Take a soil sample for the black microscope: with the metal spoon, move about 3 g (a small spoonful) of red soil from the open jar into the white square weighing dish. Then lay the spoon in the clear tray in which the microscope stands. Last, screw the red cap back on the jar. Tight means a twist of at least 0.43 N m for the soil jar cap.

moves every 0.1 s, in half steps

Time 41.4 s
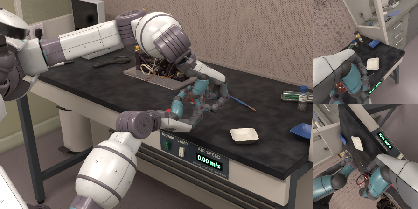C524 R521653594552459575550586512044t522523653i530587654m505588654e415706476 L532653575500600491412495453000t524455634i528434636m509445579e471613675

L499502502503500500500
L498504503506500502500
L499506502511500505500
L500510500516500509500e499470467
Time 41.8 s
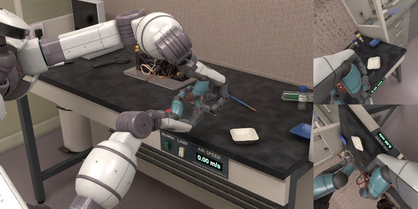C524 R521653594552459575550586512044t522523653i530587654m505588654e415706476 L531654576498600495412496452000t525455634i528434636m509445579e471613673

L500512497522500511500e495452455
L500510497526500511500e492446445
L501512496526500511500e491452444
L505510493520500509500e494466447
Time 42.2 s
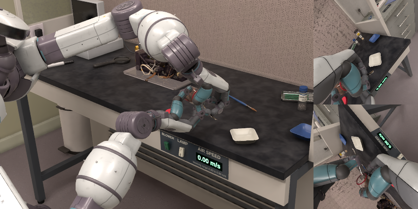C524 R521653594552459575550586512044t522523653i530587654m505588654e415706476 L531657576488598515413497452000t525454633i528434637m509445579e470603663

L509502487511500505500e500488456
L511498478506500502500t502493497i501508495e502500460
L511494474e502500460
L514494473
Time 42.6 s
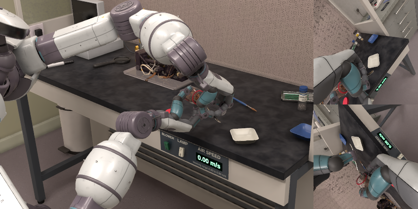C524 R521653594552459575550586512044t522523653i530587654m505588654e415706476 L533656571486597519413497452000t525454633i527434637m509445579e469601654

L513492475498500499500
L512490476497500498500t502494498i501507496
L512490476495500497500t501497499i501505497m500500501
L513490475493500495500m500500503
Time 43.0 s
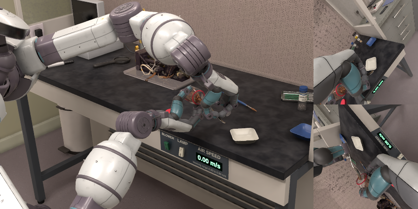C524 R521653594552459575550586512044t522523653i530587654m505588654e415706476 L536654566487598516413497451000t525454633i527434637m509445580e469602649

L513492475493500495500m500501504
L510492475492500497500
L509492480m500500503
L508492486497500498500
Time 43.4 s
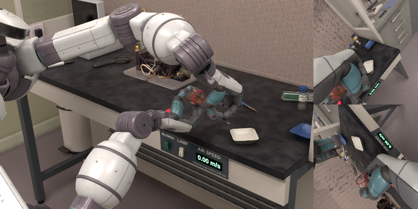C524 R521653594552459575550586512044t522523653i530587654m505588654e415706476 L539653561489599512413496452000t525454633i527434637m509445584e469602645

L504496491
hold
hold
hold
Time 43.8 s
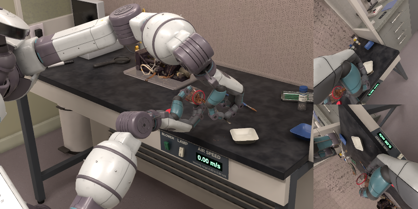C524 R521653594552459575550586512044t522523653i530587654m505588654e415706476 L539652560490599512413497452000t525454633i527434637m509445584e469602644

hold
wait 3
Li501505496
Lt500498500
hold
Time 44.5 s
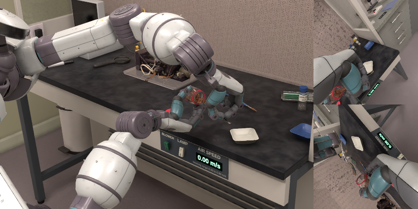C524 R521653594552459575550586512044t522523653i530587654m505588654e415706476 L539652560490599512413497452000t525454633i527434636m509445584e469602644

hold
hold
hold
hold
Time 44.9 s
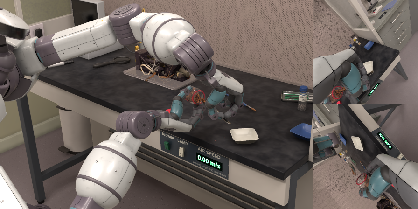C524 R521653594552459575550586512044t522523653i530587654m505588654e415706476 L539652560490599512413497452000t525455633i527434636m509445584e469602644

hold
hold
R490506510495500497500 L502500494
R481512521487500494500 L508500486
R474518530481498489500 L517504483500504497500e496498485
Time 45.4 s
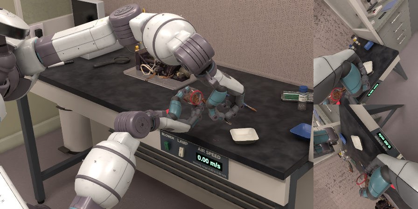C524 R519654596551460576551585510044t522523653i530587654m505588654e415707476 L539652560490599511413497452000t525455633i527434636m509445584e469603643

R472520532476496483500 L527510482497508493500
R483518524473492479500 L535516485498512489500
R495512511475488477500 L540520489498514486500
R503508500476486475500 L543522488498516486500
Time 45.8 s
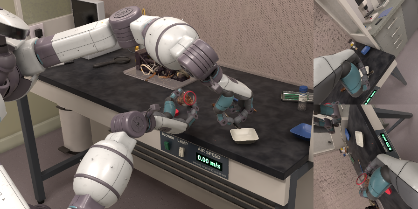C524 R514658602541469586564577497044t522523653i530587654m505588654e416704474 L547655556497599511409502459000t525455633i527434636m509445584e470604641

R505506496476484475500 L543522488498516486500
R505504496476484475500 L543522488496516485500e505512506
R507504497476486475500 L543522488496516485500
R507504497474486474500 L543522488496516485500
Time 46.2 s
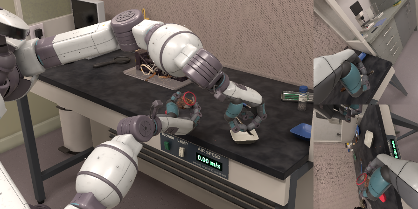C524 R515660602527479594577563492044t522523653i530587654m505588654e417694467 L557660553508599509405511470000t525455633i527434636m509445584e470607642

R506504499476484475500e510438468 L543524488496516485500
R507504497476484475500 L531532490496516488500
R505504496476486475500 L517540493496514492500
R504504498476486475500 L504530501486512500500
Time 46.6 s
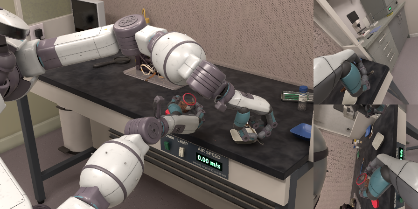C524 R516661602513493599588546492044t522523653i530587654m505588654e419682462 L564666551517598506404518480000t525455633i527434636m509445584e472612644

R506502499476486475500 L498514506475510504500e507514559
R506502502474486474500 L498498513468508507500
R503504502473484476500 L496488512464506509500
R503502500476484475500 L499484512463506511500
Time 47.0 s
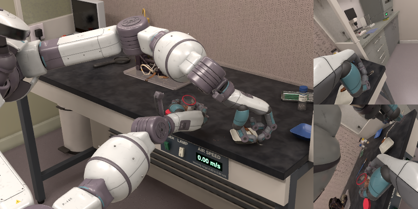C524 R516663602502510599596527495044t522523653i530587654m505588654e422671459 L563667551513598485402510483000t525455633i527434636m509445584e473616657

R506504499476486475500e512444494 L499486512462506512500
R504504501476486475500 L497488510462504512500
R504504501476486475500 L499486512462504512500
R505516503476486478500 L501488513463506511500
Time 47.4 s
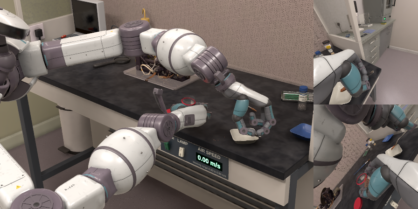C524 R517665602495528596600509502044t522523653i530587654m505588654e425660458 L563664552504591459401498485000t525455633i527434636m509445584e473623670

R507524507479488481500 L503486517463506511500e496536554
R507534510488492489500 L505486521464504513500
R505536511 L507486525464504513500
R503532507500500500500 L507490525464504513500
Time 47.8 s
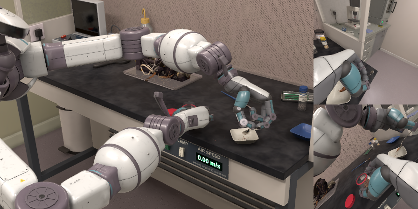C524 R518672603492537592600501508044t522523653i530587654m505588654e427658460 L563660556495577437401486491000t525455633i527434636m509445584e472632681

R502522501 L509488526464504513500
L509488526465504515500
L507488525465504515500e490548532
L507488525464504513500e491546530
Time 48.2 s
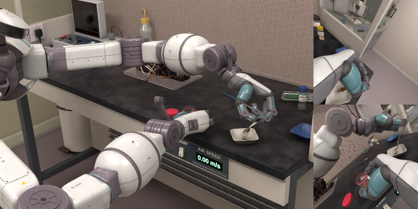C524 R518674604492537592600501508044t522523653i530587654m505588654e427660460 L564657560486558419403475499000t525455633i527434636m509445584e470642688

Re501496498 L507490522466504513500e491550523
L508492520471504509500e491546516
L506492516477504508500e491540509
L504496512483502507500
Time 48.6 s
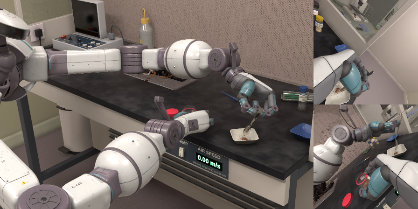C524 R518674604492537592600501508044t522523653i530587654m505588654e427659460 L565655564481540410405470507000t525455633i527434636m509445584e468651692

L501496506487502505500
hold
L500500500
hold
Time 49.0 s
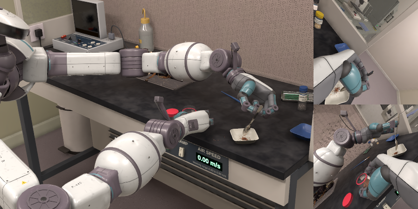C524 R518674604492537592600501508044t522523653i530587654m505588654e427659460 L566654565479532408406467510000t525455633i528434636m509445584e467654692

hold
R500484500 L500498497506498499500
R500464500 L499496492514496498500
R501438498502502501500 L497490483522492496500
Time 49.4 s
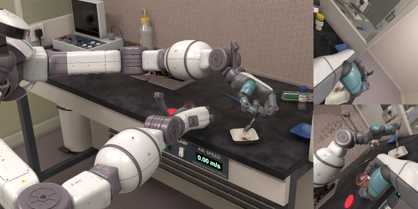C524 R518671604492537593600501508044t522523653i530587654m505588654e427658460 L566654564480536409406467508000t525455633i528434636m509445584e468652692

R500424497504502505500 L495486479529490494500
R499436494514506512500 L496486478533490492500
R500464490522510521500e490502493 L496486478536488491500e511420474
R501486488526514526500 L493488478537488492500e508418469
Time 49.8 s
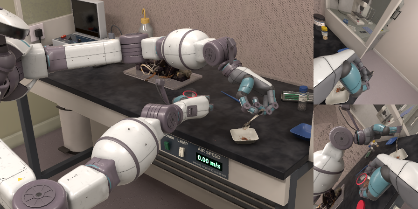C524 R518658602494526596599511503044t522523653i530587654m505588654e427656459 L565652560491559420404473491000t525455633i528434636m509445584e470638688

R501494488526514526500 L488488479537488492500
R500500490526514526500 L481488482537488492500
R500500490526512526500 L477490484537488492500
R501498491526512526500 L473490483536488491500
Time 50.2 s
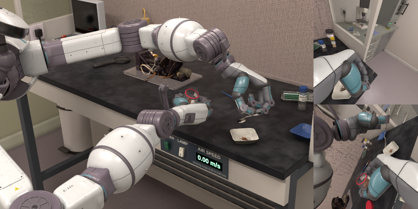C524 R519657600500509600596528497044t522523653i530587654m505588654e424662458 L562650557499576435404481479000t525455634i528434636m509445584e471623680

R500498493526514526500 L467492484536490491500e499436460
R499500492525514527500e488548504 L466492486537490492500
R499500492525514527500 L466492486537488492500
R499494492527514524500 L466488486537488492500
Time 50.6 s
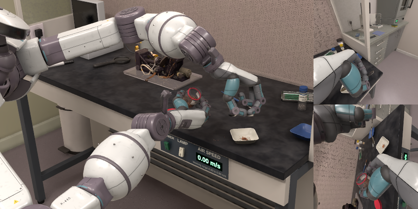C524 R519655598510492599588547495044t522523653i530587654m505588654e421672459 L556649555510590457406494467000t525455634i528434636m509445584e471610671

R497502493526512526500 L464494485536488494500
R500498493526512526500 L466494483536488494500
R500498493526514526500 L466496486536490494500
R498498496526514526500e490548517 L460496498533490494500
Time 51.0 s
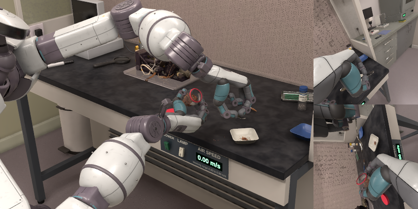C524 R520655596525474593575566498044t522523653i530587654m505588654e418683461 L548648553518597486409511459000t525455634i528434636m509445584e469601658

R498498496526514526500 L459496510529490494500
R498496496526514526500 L464498516522494496500e489470480
R498498496526512526500 L475500514514496500500
R499496494526512526500 L487502508507498500500
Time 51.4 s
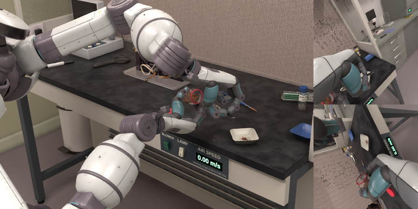C524 R520654595538465586563577503044t522523653i530587654m505588654e416693466 L542647556521598499412519457000t525455634i528434636m509445584e467595654

R499496494524512525500 L496502502t499497499i501506496
R499496494521512522500
R500496497516508516500
R500498497509504509500
